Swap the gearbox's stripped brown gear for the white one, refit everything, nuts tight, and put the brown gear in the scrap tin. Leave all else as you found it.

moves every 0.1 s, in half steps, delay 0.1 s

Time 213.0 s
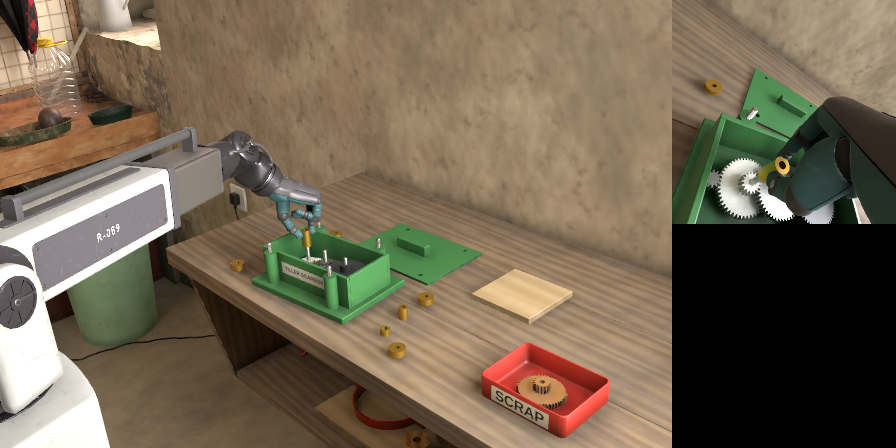C525 R470660586506600503589493545000t515536621i516562622m507532570r492528564l483531557e435609546

R502510501
R501510498
R501510498
R503510500
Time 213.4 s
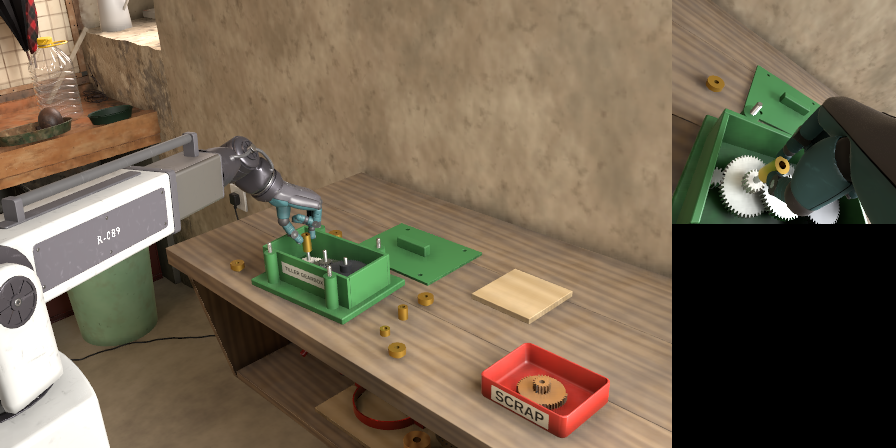C525 R470663586506600503589493545000t515536621i516563622m507532570r492528564l483531557e435611546

R503512500
R501512498
R500510500
R500510500
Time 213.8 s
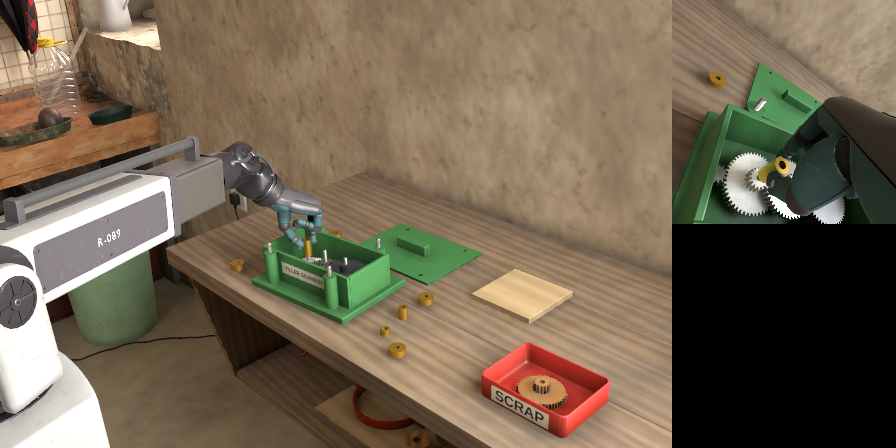C525 R470665586506600503589493545000t515536621i516563622m507532570r492528564l483531557e435613546

R501512498
R503510500
R502508501
hold
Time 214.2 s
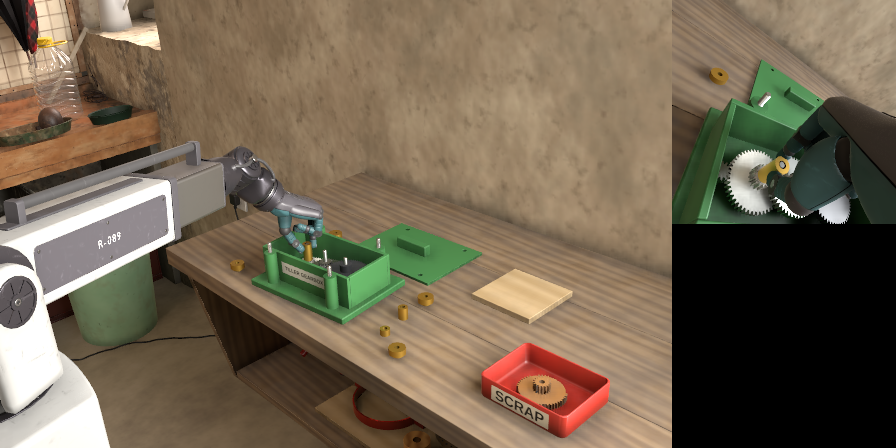C525 R470667587506600503589493545000t515536621i516563622m507532570r492528564l483531557e435615546

Rt501510497i502487497
hold
hold
R503502500496500507500t501506498i501493498r500500499l501500500
